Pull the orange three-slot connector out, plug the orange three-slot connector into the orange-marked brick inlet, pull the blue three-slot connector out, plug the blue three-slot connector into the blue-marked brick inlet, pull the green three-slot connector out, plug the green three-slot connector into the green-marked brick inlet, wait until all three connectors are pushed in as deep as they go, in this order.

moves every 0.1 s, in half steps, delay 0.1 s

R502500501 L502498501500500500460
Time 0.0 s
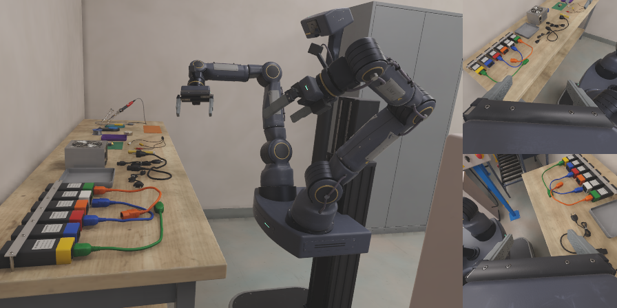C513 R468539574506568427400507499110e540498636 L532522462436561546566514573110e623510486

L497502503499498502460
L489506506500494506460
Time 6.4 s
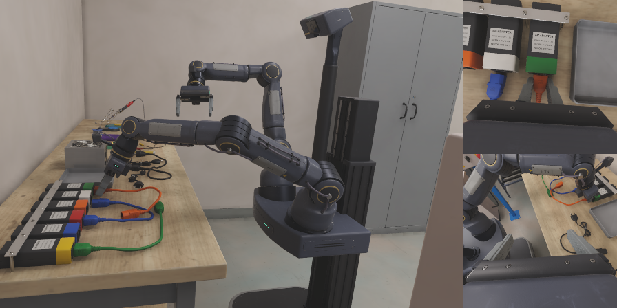C513 R468539574506568427400507499110e541498636 L404597506455588487473500596026e506541492

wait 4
L512496503
L522496504
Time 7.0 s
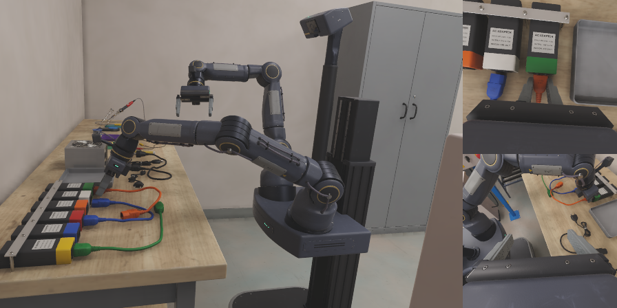C513 R468539574506568427400507499110e541498636 L404597506455588488473500596025e506540492

R504498500 L534496507
L546494510
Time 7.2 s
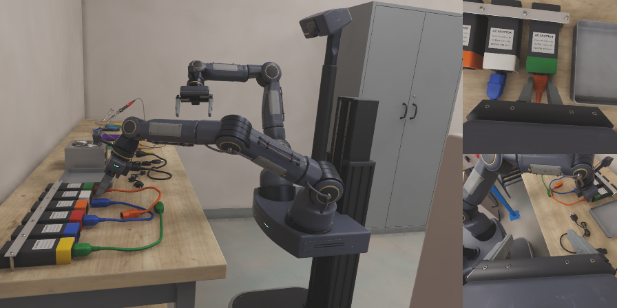C513 R467540574506568427400507499110e541498636 L404597506453588487474500596025e508538490

L543474506
L523456490
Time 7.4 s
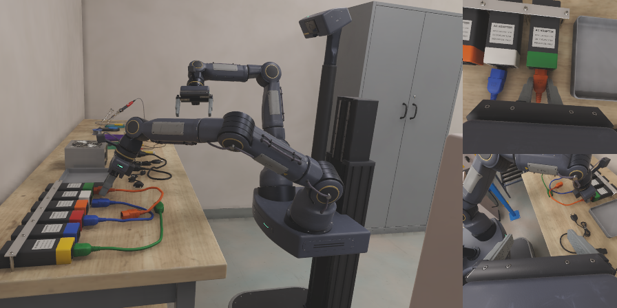C513 R468539574506568427400507499110e541498636 L409596507454588487473500596025e511535488

L516458459
L523470427
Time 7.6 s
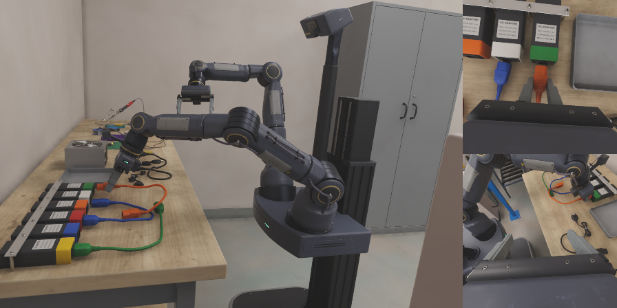C513 R468539574506568427400507499110e541498636 L411591505455588487473500596025e513533487

L529484406
L529492400
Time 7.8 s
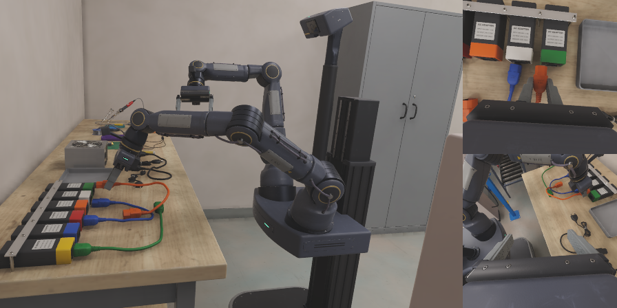C513 R468539574506568427400507499110e541498636 L413588497455588487473500596025e516531481

L528500397
L525506405
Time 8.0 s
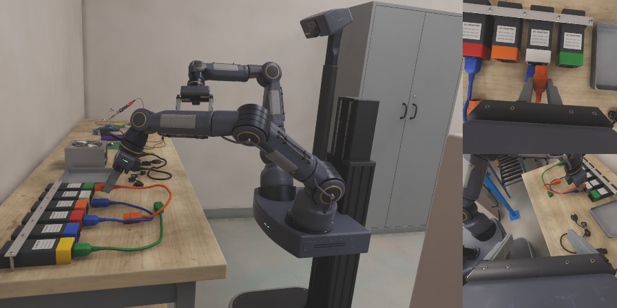C513 R468539574506568427400507499110e541498636 L416588486455588488473500596025e520530475

L519524426
L513536447
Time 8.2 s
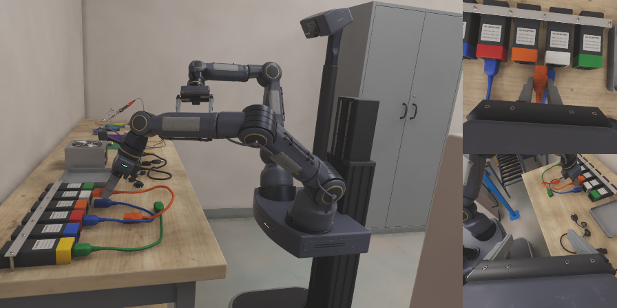C513 R468539574506568427400507499110e541498636 L419589477455588488473500596025e523531470

L505538472
L502526490
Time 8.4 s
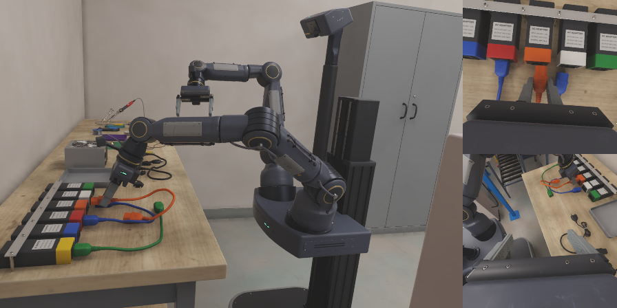C513 R468539574506568427400507499110e541498636 L419594472455589488473500596025e523532468

L501512498
hold
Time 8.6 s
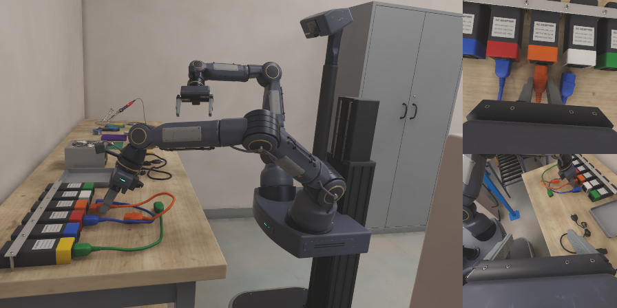C513 R468539574506568427400507499110e541498636 L419596472455588488473500596025e523533468

hold
hold
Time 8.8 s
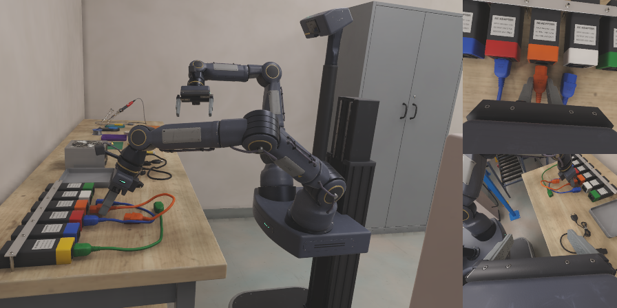C513 R468539574506568427400507499110e541498636 L419597471455588487473500596025e523533468

hold
hold
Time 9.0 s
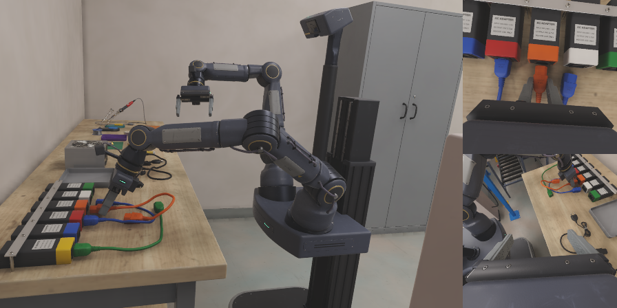C513 R468539574506568427400507499110e541498636 L419597471455588487473500596025e523533468

L498498499
L494498500499500502500
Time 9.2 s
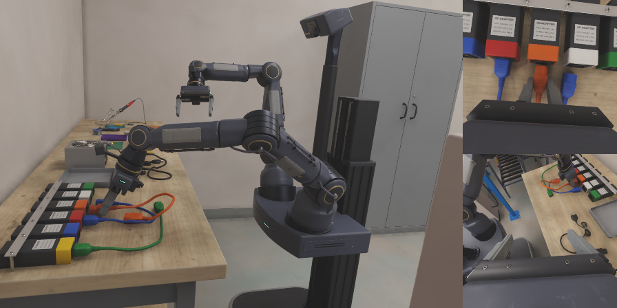C513 R468539574506568427400507499110e541498636 L419597471455588487473500596025e522533468

L488498497
L484500496
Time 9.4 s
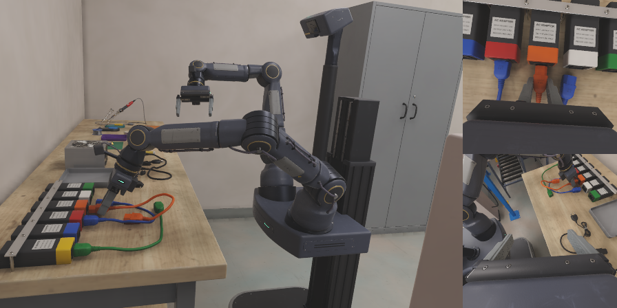C513 R468539574506568427400507499110e541498636 L418596471454588487473500596025e522534469

L483500495
L483498495
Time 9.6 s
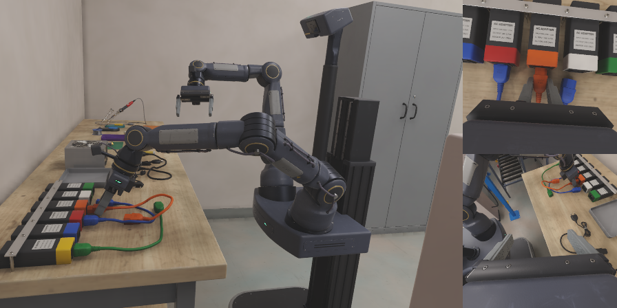C513 R468539574506568427400507499110e541498636 L416597471455588487473500596025e520535469

L479498494
L475500492
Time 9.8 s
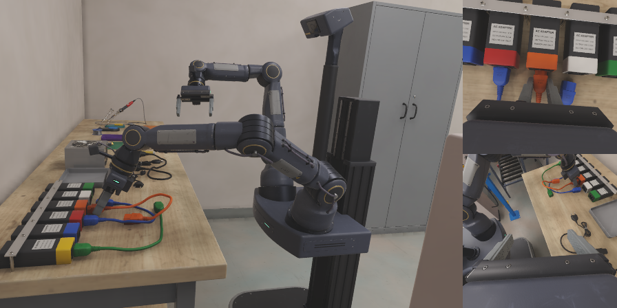C513 R468539574506568427400507499110e541498636 L415596470456589487473500596025e519537470

L473500491
L470500490
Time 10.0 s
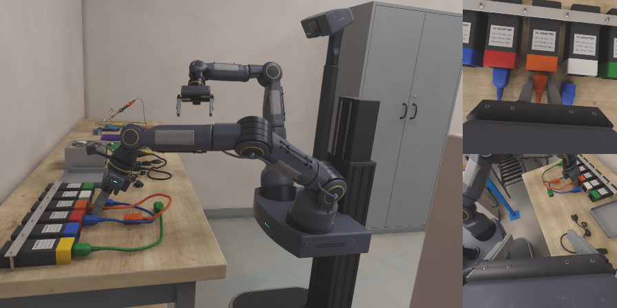C513 R468539574506568427400507499110e541498636 L414597470457589488473500596025e518537470

hold
L481498493
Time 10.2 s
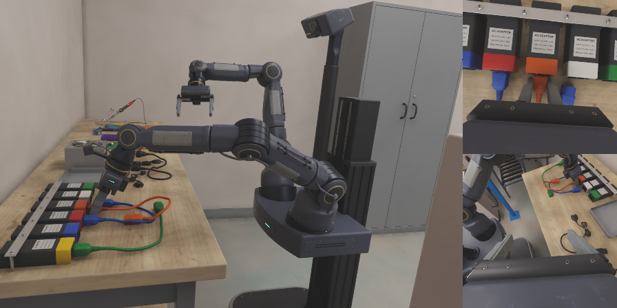C513 R468539574506568427400507499110e540498636 L413597470457590488473500596026e516539471

L491496494
L501496498
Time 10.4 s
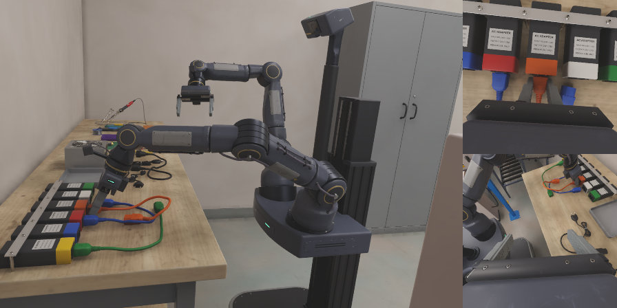C513 R468539574506568427400507499110e540498636 L413597470457589488473500596025e516539471

L506496500
L510496502
